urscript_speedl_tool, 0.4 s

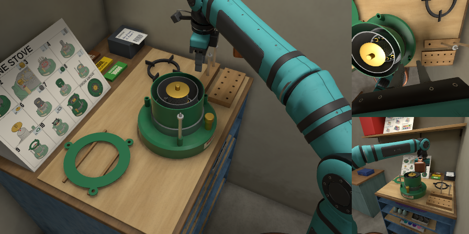R 75 601 741, -1 100 -1, 28 1 96, 32. Camera 827, 0 75 66, 100 0 0

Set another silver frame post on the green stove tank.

speedl(in_tool([-0.007, 0.262, 0.075, 0.00, 0.00, 0.00]), a=5)
rq_move(181)
